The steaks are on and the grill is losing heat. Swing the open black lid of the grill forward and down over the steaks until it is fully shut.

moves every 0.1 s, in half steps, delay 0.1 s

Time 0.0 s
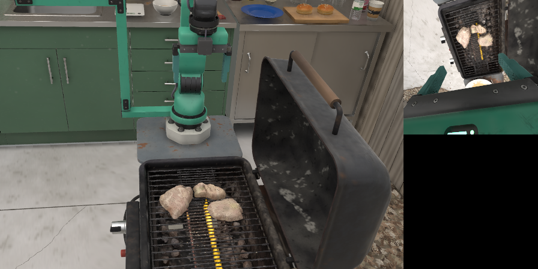C534 R508614476500600500599500515110

hold
R508494499497500500500
R522482494496500499500
R541466488491500498500
R563452482491500498500
R582442477490500497500
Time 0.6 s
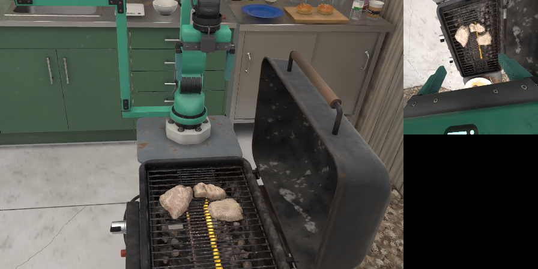C534 R510612475500600498599500514110

R599436471491500496500
R608436468491500496500
R614438468491500496500
R620444467492500494500
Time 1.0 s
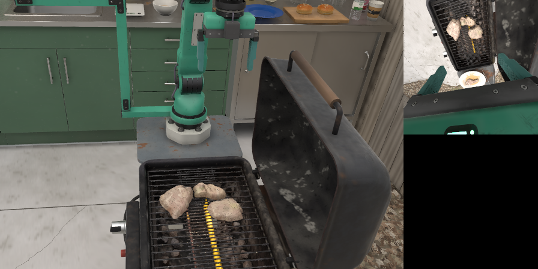C534 R524602471502600493599499514110

R625452466490500493500
R630464467490500493500
R633476469492500491500
R635494473493500492500
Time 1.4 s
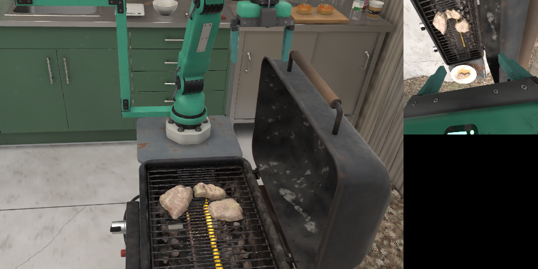C534 R544594465505599488599497515110

R633516479494500491500
R620540487498500493500
R598558493504500498500
R570566500511500506500
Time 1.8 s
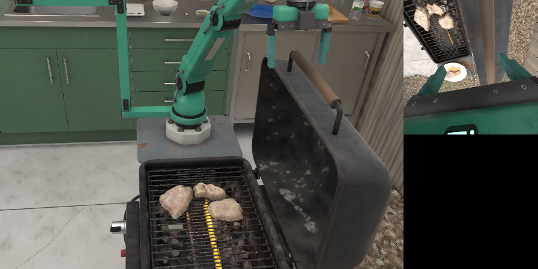C534 R564594461509598484599493514110

R545566503516500509500
R524556505517500510500
R511544506516498512500
R504528505513498510500
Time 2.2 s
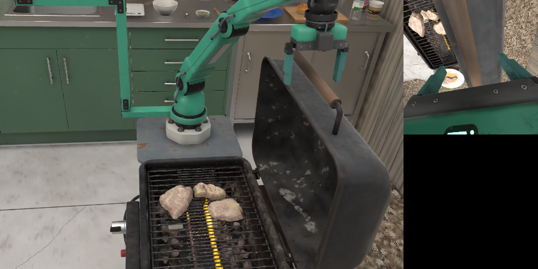C534 R573605462506599492599496514110

R500516503
R499506502503500502500
hold
hold
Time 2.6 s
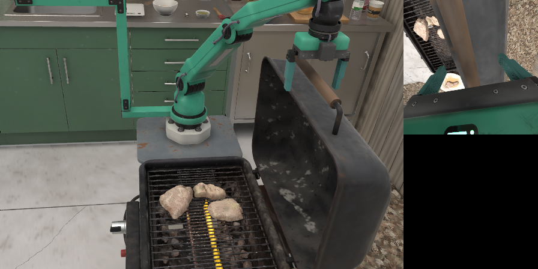C534 R574608462502600497599499515110

R500500500500500500460
R500500500500500500460
R500500500500500500460
R500500500500500500460
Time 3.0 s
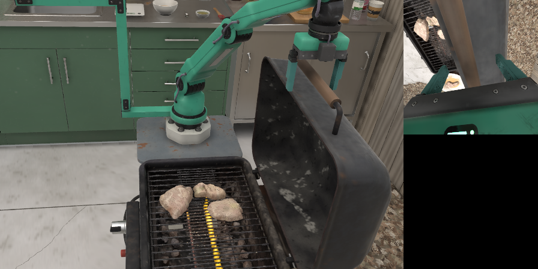C534 R574608462502600497599499514089

R500500500500500500460
R500500500500500500460
R500500500500500500460
R500500500500500500475
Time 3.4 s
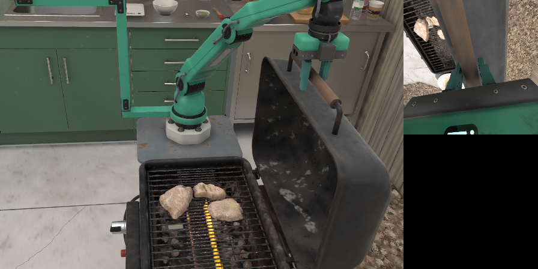C534 R574608462502600497599499514025

hold
R493500500
R481498498
R461498496
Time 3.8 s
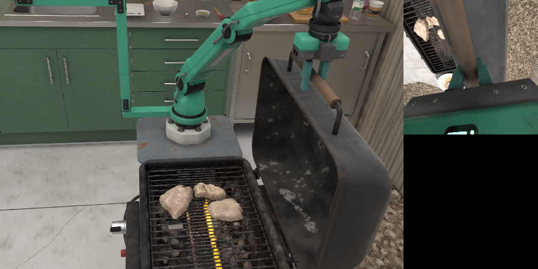C534 R574608462502600497599499514025

R439498492
R414502488
R395504487
R376512482502500501500
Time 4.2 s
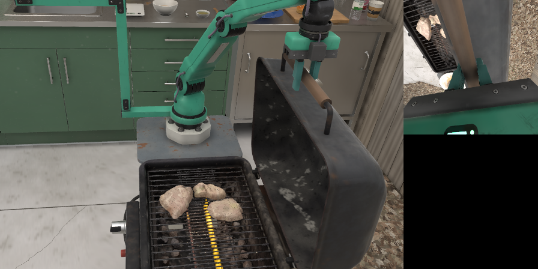C534 R567608461502600497599498515025

R364518481503500502500
R357526481
R356532480
R358540479
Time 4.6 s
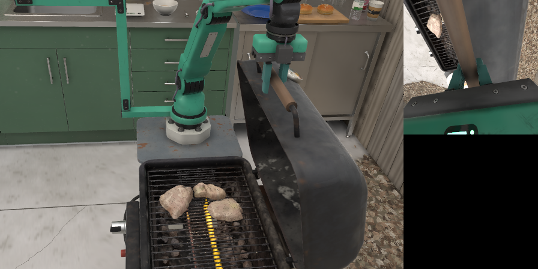C534 R547610458501600497599499515025

R363546480502500501500
R364552481
R369558482502500501500
R373566483
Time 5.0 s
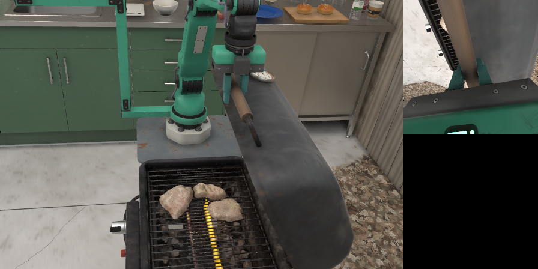C534 R525617455500600498599500515025

R376572482502500501500
R380578483
R385582484
R392588484
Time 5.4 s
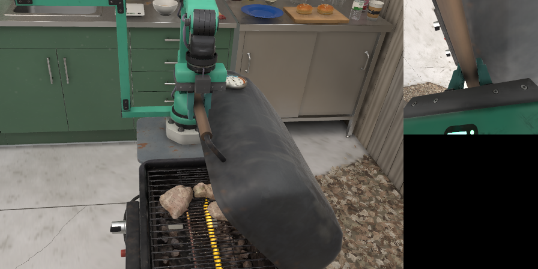C534 R505629452500600498599500515024

R396594485502500501500
R401600486
R408606486
R414610488
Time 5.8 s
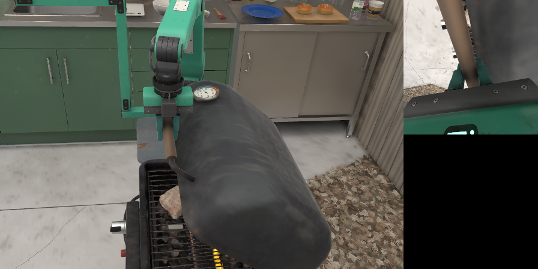C534 R487644450500600499599500515025

R421614489500500500500
R428616489
R433620490
R440624490500500500500
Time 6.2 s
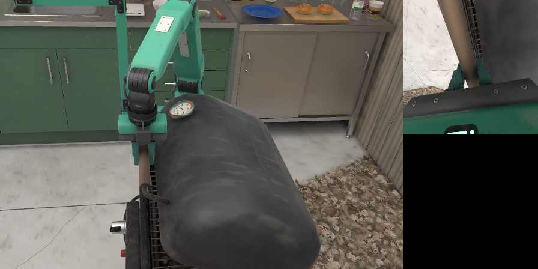C534 R473662448500600500599500515025

R446628492
R456622492500500500500
R465614494
R474596495
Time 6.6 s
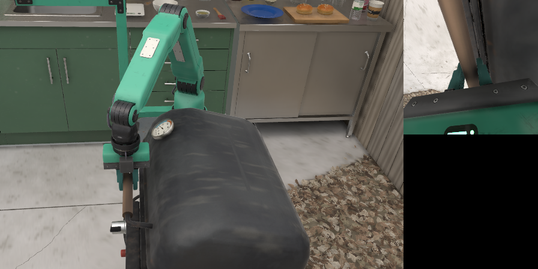C534 R463683447500600500599500514025

R482580497
R488562499
R492548497
R496534499
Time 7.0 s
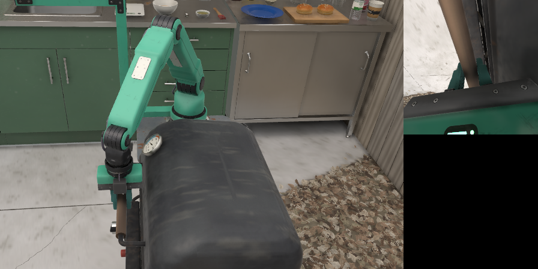C534 R459699446500600500599500514025

R498524499
R498516499
R500510500
R500508500
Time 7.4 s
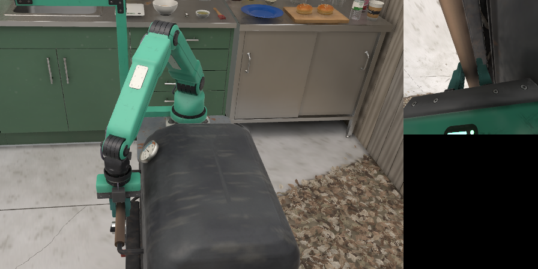C534 R458705446500600500599500514025

R500506500
R500506500
R500506500
R500508500
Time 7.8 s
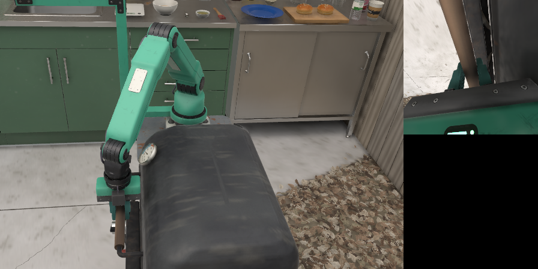C534 R458708446500600500599500514025

hold
hold
R500500500
hold
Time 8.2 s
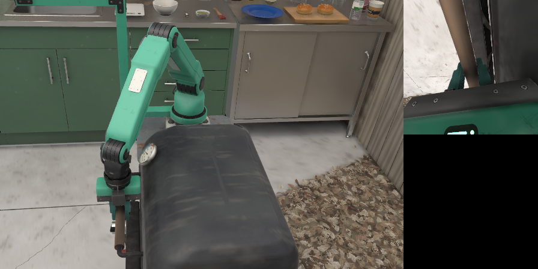C534 R458708446500600500599500514025

hold
hold
hold
hold
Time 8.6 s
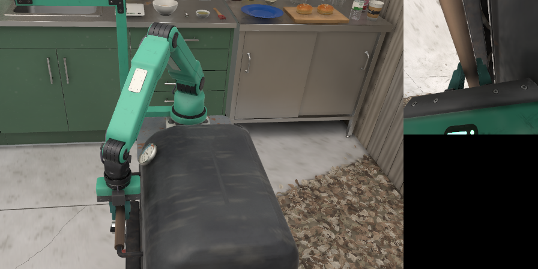C534 R458708446500600500599500514025

hold
hold
hold
R500500500500500500540
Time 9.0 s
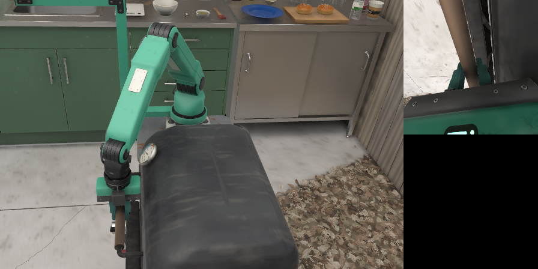C534 R458708446500600500599500514025

R500500500500500500540
R501500498500500500537
hold
hold
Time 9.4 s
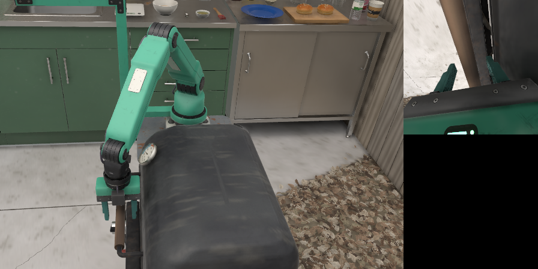C534 R458708446500600500599500514065

hold
R500496500
R500488500
R498474499
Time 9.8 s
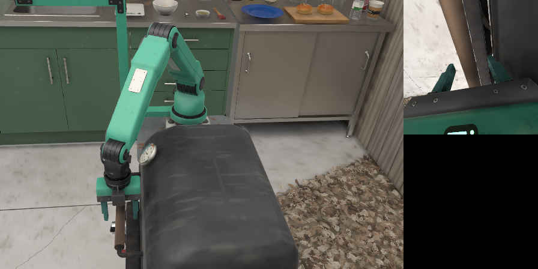C534 R458708446500600500599500514068

R497448498
R492420497
R487394498
R477380498
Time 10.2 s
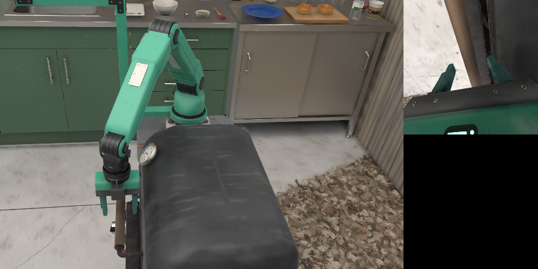C534 R458701446500600500599500514068

R472382497
R468394496
R471418496
R477444498
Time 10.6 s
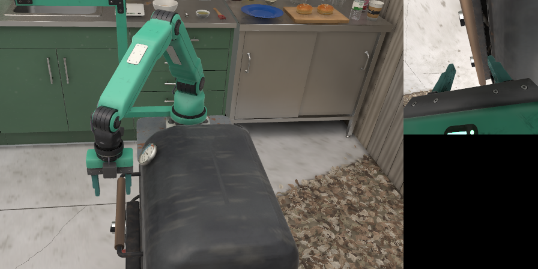C534 R454682445500600500599500514068

R486468499
hold
hold
hold
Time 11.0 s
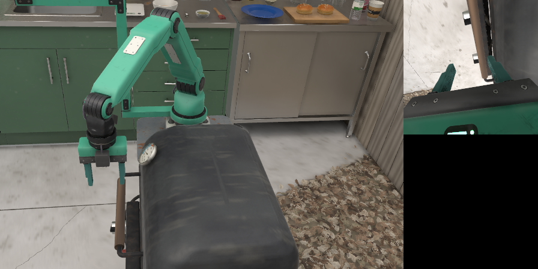C534 R451675445500600500599500514068

hold
hold
hold
hold
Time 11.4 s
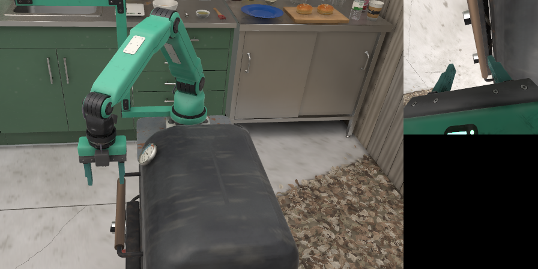C534 R451675445500600500599500514068

hold
hold
hold
hold
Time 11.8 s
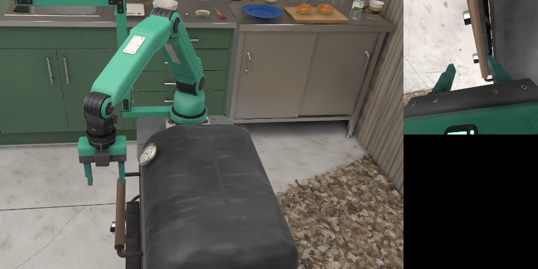C534 R451675445500600500599500514068

hold
hold
hold
hold
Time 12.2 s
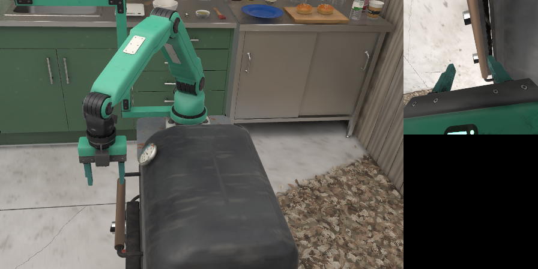C534 R451675445500600500599500514068

hold
hold
hold
hold
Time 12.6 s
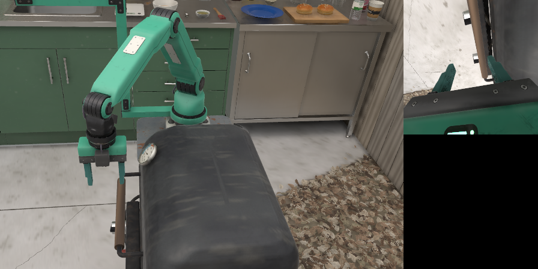C534 R451675445500600500599500514068

done
